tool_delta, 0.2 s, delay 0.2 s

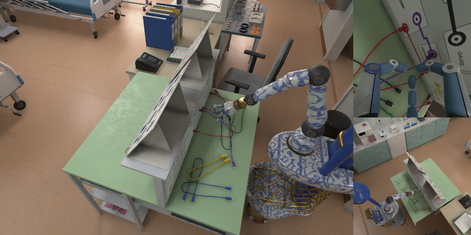R 242 1029 925, -68 71 18, -14 -36 92, 22, tips 0 -19 133, 16 9 133, -16 10 132. Base. Camera 1185, 0 75 66, 100 0 0

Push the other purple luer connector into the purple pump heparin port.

R487424443525495479501t500500500i500500500m499500500 B500500500
